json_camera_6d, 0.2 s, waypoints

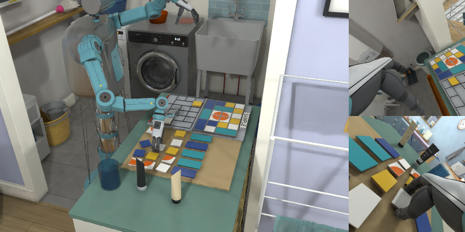R -79 156 1772, 1 85 53, -28 51 -82, 50, tips 15 13 125, 21 79 126, 4 78 126. L 72 -548 2015, 1 85 52, -100 -1 4, 96, tips 15 12 123, 21 -106 124, 4 -106 125. Base. Camera 1084, -1 -85 -52
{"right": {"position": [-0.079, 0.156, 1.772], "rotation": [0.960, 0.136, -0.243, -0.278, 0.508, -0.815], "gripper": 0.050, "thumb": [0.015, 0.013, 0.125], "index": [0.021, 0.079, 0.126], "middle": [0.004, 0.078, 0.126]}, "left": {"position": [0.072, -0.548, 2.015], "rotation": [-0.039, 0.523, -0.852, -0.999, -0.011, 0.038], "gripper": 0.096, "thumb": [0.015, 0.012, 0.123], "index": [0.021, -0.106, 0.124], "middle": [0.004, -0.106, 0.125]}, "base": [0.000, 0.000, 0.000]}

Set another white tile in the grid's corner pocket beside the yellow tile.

{"right": {"position": [-0.079, 0.156, 1.772], "rotation": [0.960, 0.136, -0.243, -0.278, 0.508, -0.815], "gripper": 0.035, "thumb": [0.016, 0.028, 0.123], "index": [0.021, 0.073, 0.125], "middle": [0.005, 0.076, 0.125]}, "left": {"position": [0.072, -0.548, 2.015], "rotation": [-0.039, 0.523, -0.852, -0.999, -0.011, 0.039], "gripper": 0.096, "thumb": [0.015, 0.012, 0.123], "index": [0.021, -0.106, 0.124], "middle": [0.004, -0.106, 0.125]}, "base": [0.000, 0.000, 0.000]}
